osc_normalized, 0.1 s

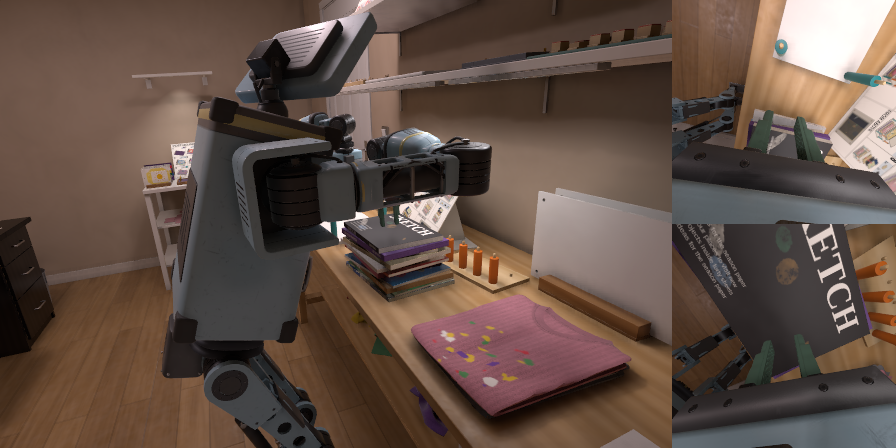R 392 50 191, 10 7 -99, 96 -29 7, 30. L 391 333 242, 2 3 -100, 100 0 2, 30. Base. Camera -138 -863 535, 35 88 -31, 92 -39 -7

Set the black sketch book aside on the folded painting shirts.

[0.000, 0.000, 0.000, 0.000, 0.000, 0.000, 0.46, 0.000, 0.000, 0.000, 0.000, 0.000, 0.000, 0.45, -0.009, -0.074, -0.027]
